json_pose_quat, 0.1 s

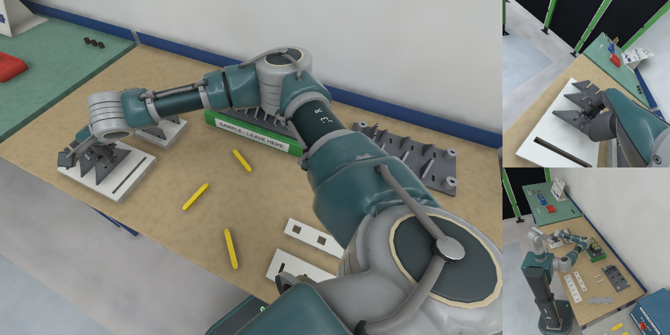R 616 58 55, 7 5 -100, 87 48 9, 1, tips 15 39 124, 24 54 125, 5 54 125, -10 40 59, -21 39 54. Base. Head -35 56. Camera 113 -43 542, 46 -32 -83, -57 -82 0
{"arm": {"position": [0.616, 0.058, 0.055], "rotation": [0.019, 0.507, 0.861, 0.041], "gripper": 0.001, "thumb": [0.015, 0.039, 0.124], "index": [0.024, 0.054, 0.125], "middle": [0.005, 0.054, 0.125], "ring": [-0.010, 0.040, 0.059], "little": [-0.021, 0.039, 0.054]}, "base": [0.000, 0.000, 0.000], "head": [-0.610, 0.977]}

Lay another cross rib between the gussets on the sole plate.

{"arm": {"position": [0.616, 0.058, 0.061], "gripper": 0.000, "thumb": [0.017, 0.057, 0.116], "index": [0.022, 0.046, 0.122], "middle": [0.005, 0.044, 0.121], "ring": [-0.010, 0.041, 0.057], "little": [-0.021, 0.040, 0.053]}}
